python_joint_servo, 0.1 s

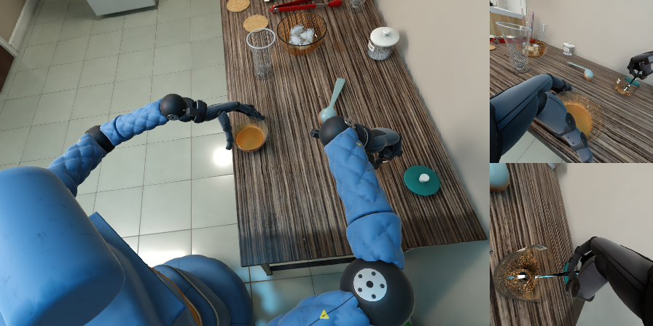R joints 126 25 -116 76 61 -79 59, 757 -275 74, -3 -48 -88, 98 -20 7, 0, tips 16 37 107, 24 51 109, 6 44 69, -13 41 61. L joints 64 40 -42 111 56 -54 70, 640 82 49, 0 -77 -64, -100 0 -1, 96, tips 17 29 112, 29 -106 123, 6 -105 125, -17 -101 121. Torso joints 131. Camera 345 -272 741, 27 37 -89, 64 -76 -13
right.servo_j([2.206, 0.434, -2.027, 1.330, 1.058, -1.387, 1.028])
right.gripper.move(0.000)
right.move_thumb(0.016, 0.037, 0.107)
right.move_index(0.024, 0.051, 0.109)
right.move_middle(0.006, 0.044, 0.069)
right.move_ring(-0.013, 0.041, 0.061)
left.servo_j([1.112, 0.695, -0.741, 1.941, 0.984, -0.950, 1.219])
left.gripper.move(0.096)
left.move_thumb(0.017, 0.029, 0.112)
left.move_index(0.029, -0.106, 0.123)
left.move_middle(0.006, -0.105, 0.125)
left.move_ring(-0.017, -0.101, 0.121)
torso.move(0.131)

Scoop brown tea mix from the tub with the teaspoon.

right.servo_j([2.204, 0.433, -2.030, 1.332, 1.055, -1.386, 1.032])
right.move_thumb(0.018, 0.040, 0.106)
right.move_index(0.024, 0.047, 0.107)
left.servo_j([1.107, 0.694, -0.743, 1.940, 0.978, -0.945, 1.217])
left.move_thumb(0.015, 0.025, 0.114)
left.move_index(0.030, -0.102, 0.125)
left.move_ring(-0.018, -0.101, 0.121)
